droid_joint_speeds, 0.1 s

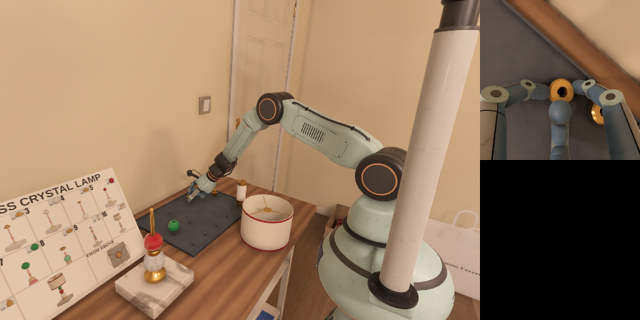R joints 13 64 78 85 18 -13, 711 -86 11, 57 18 -80, 22 -97 -6, 30, tips 0 -23 136, 21 14 149, 18 -10 95. Torso joints 321. Base. Camera 13 726 612, 46 -81 -35, -86 -51 7

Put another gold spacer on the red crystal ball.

[0.00, 0.00, 0.00, 0.00, 0.00, 0.00, 0.89, 0.000, 0.000, 0.000, 0.000, 0.000, 0.000, 0.000, 0.000, 0.000, 0.000, 0.000, 0.000, 0.00]
